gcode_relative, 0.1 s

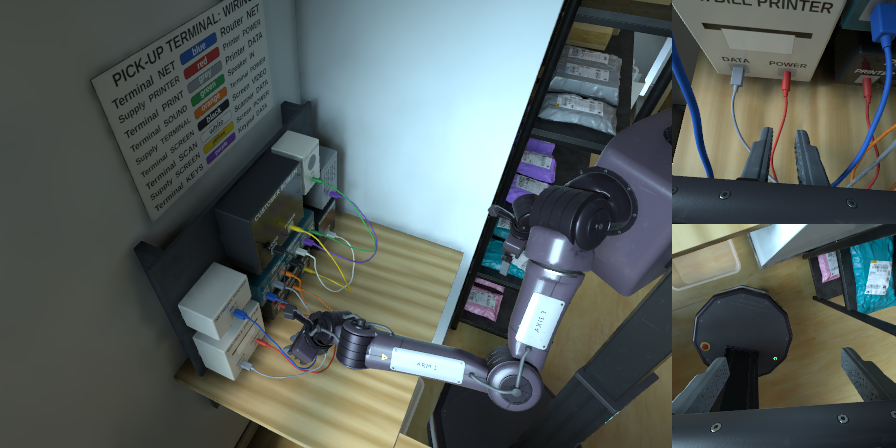R 262 -20 109, 2 -17 -99, 35 -92 16, 110. L 333 651 113, 48 32 -82, 56 -83 0, 21. Base. Camera -182 835 1110, 59 -35 -73, -51 -86 0

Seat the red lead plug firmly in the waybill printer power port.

T2 G91 G1 X-16.1 Y-10.8 Z10.6
